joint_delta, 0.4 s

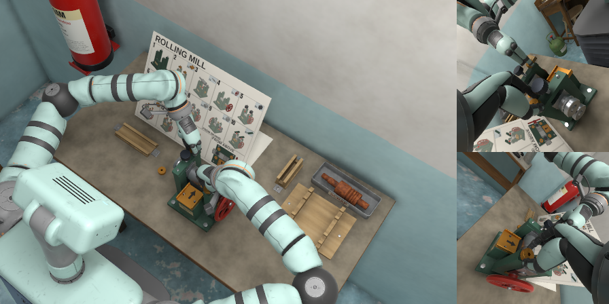R joints 95 66 -69 120 118 -62 17, 431 -57 189, 0 0 -100, 26 97 0, 10, tips 10 23 104, 15 54 106, 5 37 54. L joints 90 49 -60 88 144 -89 -22, 495 48 188, -1 -1 -100, 26 97 -1, 4, tips 14 -27 103, 14 -50 104, 6 -37 53. Torso joints 200. Base. Camera 17 -444 1335, 40 31 -86, 60 -80 -1

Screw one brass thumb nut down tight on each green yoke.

R500500500498502499500490t506513497i501485495m500500500 L503494499485498498496496t500491497i501510497m500500500 B500500500
